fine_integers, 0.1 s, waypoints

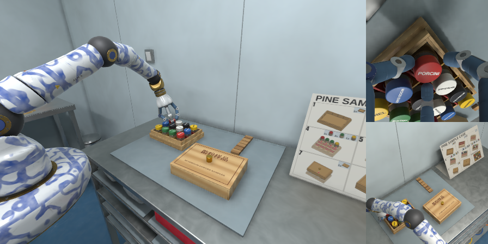R 693 59 919, 15 -28 -95, 35 -88 31, 44, tips 0 -26 144, 28 16 147, -27 16 146. Base. Camera 73 -574 1282, 69 61 -39, 65 -76 -5
69324,5890,91921,27797,5386,1428,4367,0,-2595,14427,2780,1592,14672,-2707,1615,14632,0,0,0

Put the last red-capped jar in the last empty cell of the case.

69251,6069,93116,27804,5412,1410,5388,0,-4095,14727,2873,1689,14665,-2727,1627,14627,-6,52,7
